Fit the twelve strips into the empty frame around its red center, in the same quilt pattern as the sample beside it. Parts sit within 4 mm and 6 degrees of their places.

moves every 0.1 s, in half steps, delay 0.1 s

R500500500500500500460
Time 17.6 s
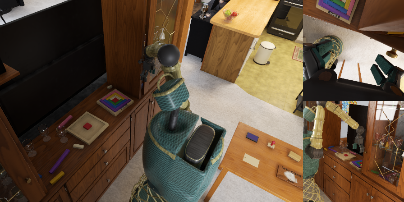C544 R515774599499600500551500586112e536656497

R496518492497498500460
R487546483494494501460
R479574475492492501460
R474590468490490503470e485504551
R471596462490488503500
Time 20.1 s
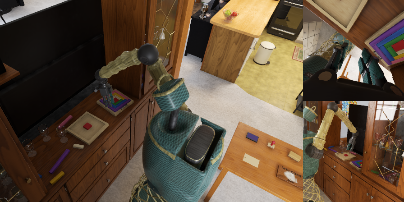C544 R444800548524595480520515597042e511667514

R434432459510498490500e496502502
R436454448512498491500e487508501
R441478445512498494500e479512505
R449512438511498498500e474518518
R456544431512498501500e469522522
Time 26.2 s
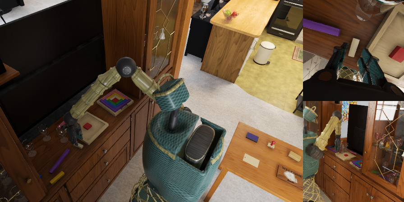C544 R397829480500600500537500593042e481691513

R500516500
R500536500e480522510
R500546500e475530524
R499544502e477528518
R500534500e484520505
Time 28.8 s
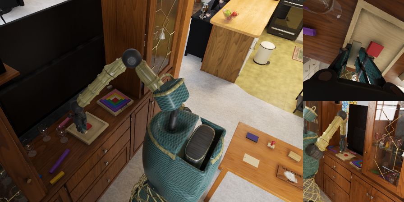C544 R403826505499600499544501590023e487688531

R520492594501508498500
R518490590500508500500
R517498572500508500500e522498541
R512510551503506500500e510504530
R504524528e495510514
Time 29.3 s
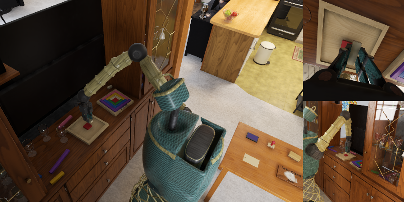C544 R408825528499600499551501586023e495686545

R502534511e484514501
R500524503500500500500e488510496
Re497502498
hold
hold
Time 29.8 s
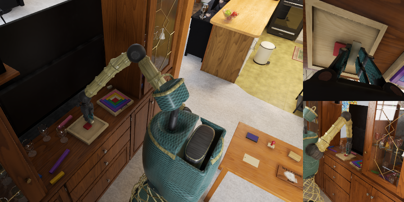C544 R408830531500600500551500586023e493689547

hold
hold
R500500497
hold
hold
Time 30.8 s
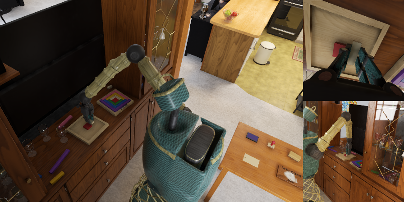C544 R408832531500600500552500586023e492690546

R498510499
R501508498500500500510
R501506498500500500509
hold
hold
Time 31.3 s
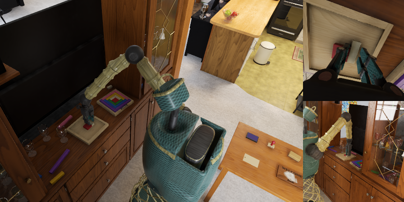C544 R408835530500600500552500586032e491691546

R500496500
R500476503500502500500
R502458511500506500510
R506460536500516500500
R508472560500526497500e524490525
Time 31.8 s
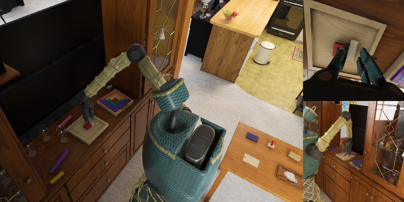C544 R408829532500600500555500584036e493689546

R510490577501532496500e517500527
R510500584501536496500
R511502583501538496500
R512502581502538497500
R514502582504538498500
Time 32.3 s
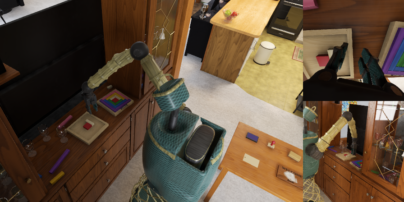C544 R411827554503600499579498561042e498688553

R513500584505538496500e505504514
R512498581505536496500
R514498579505536496500
R514496579506536499500
R515496578506536499500
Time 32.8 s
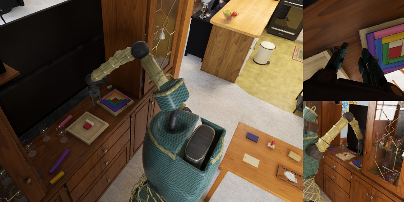C544 R415827577506600501595494530042e499689556

R515496581506538499500
R515496581504538498500e501508518
R515498581504536498500
R517500582506536499500
R516502579507536500500
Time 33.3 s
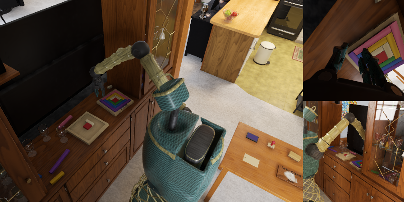C544 R420826600508600502599492494042e499691561

R516502576507536500500
R516500576508538499500
R517502575510538500500e490516507
R515502571511536498500e488516506
R516502569511534498500
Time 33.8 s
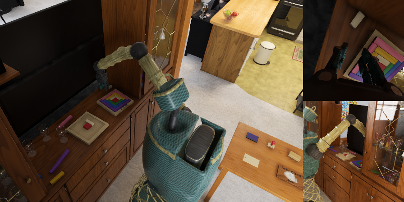C544 R424827621510599506591493459042e497695563

R518500567513534499500
R517500565514534501500
R516500559514530501500
R512500548513526499500
R507500528508516499500
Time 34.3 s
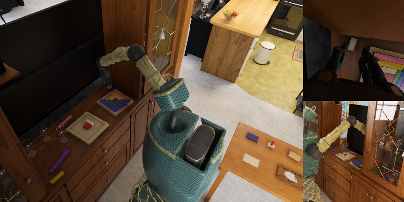C544 R429827639513598513574499432042e492700564

hold
hold
hold
R500522500500498500500
R500544500
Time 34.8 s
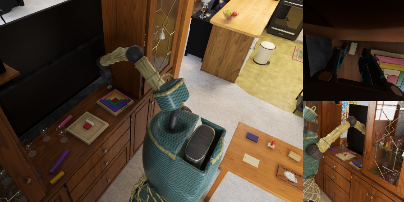C544 R430828641514598515571500429042e490701563

R500550500500498500500
R500544500500498500500
R501534498e495518514
R500522500
hold
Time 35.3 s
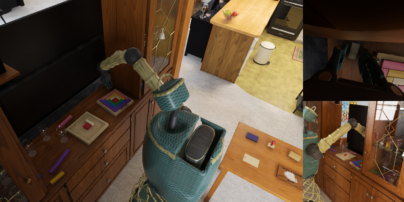C544 R430840641515598515572500430042e487707565

R501502498
R500498497500500500475
hold
R500500500
hold
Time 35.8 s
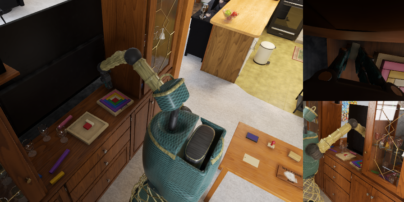C544 R430840641514598515572500430022e487708566

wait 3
R500478497
R498456493
R493448475497496500500
R485454452496492502500
R476468425493490502500
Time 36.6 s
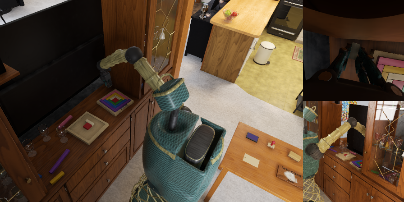C544 R429833639514598514572500431022e489703564

R470480406490488503500e509468467
R464488397493488502500e503474465
R462492400493490502500e495478459
R459494400496490502500e487484451
R456494401500492500500e483488445
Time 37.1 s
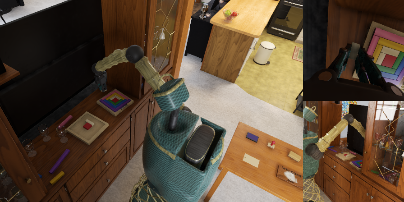C544 R420828614510599510579498439022e490695553

R457496399501494498500
R459496400501494498500
R462496400501494498500
R467496399504496498500
R475498395504496498500
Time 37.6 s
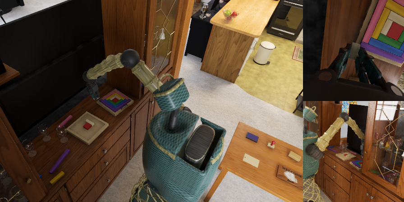C544 R409827587510599512583498445022e484693535

R484498394e497490446
R488494395503498500500e511484481
R491494397503498500500e513482489
R489490397500498500500e509486487
R484490394500498500500e508492489
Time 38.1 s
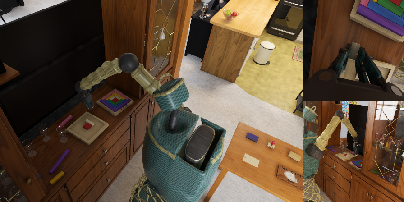C544 R404825558511598516585499447022e484689521

R478490395501498498500e503498502
R477492399501498498500e496504502
R477500413e490510503
R480512426502500501500e485516497
R487526453
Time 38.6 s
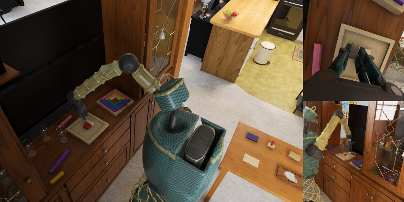C544 R398823530511598518586499448022e483689519

R494534481
R498522496
R500508500
hold
hold
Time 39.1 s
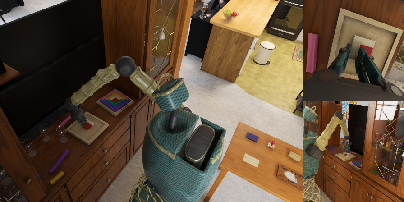C544 R396829524511598518586500448022e480693517

hold
hold
hold
hold
hold
R500508500e496504512
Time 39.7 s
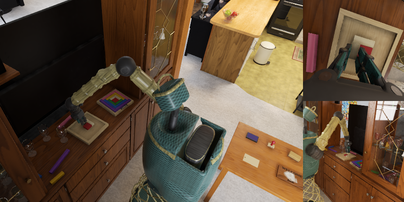C544 R396829524511598518586500448022e480693517

R498516499e492510521
R500516500e493510522
R503512500500498500500e499508519
R504510498
R503508500500500500510
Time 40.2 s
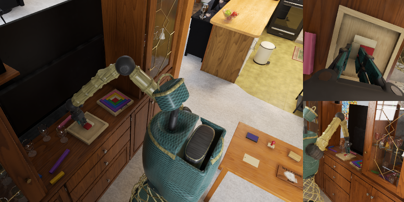C544 R397833524511598518586500449022e479695521

hold
hold
hold
R500496500
R498476499
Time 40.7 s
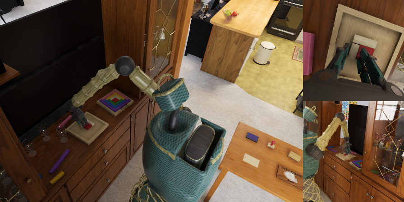C544 R397833524511598518586500449032e478695521

R492460501497500500509
R471468506493498502500
R443490513489496505500e486526542
R417504518488494506500e473548554
R400506521487494508500
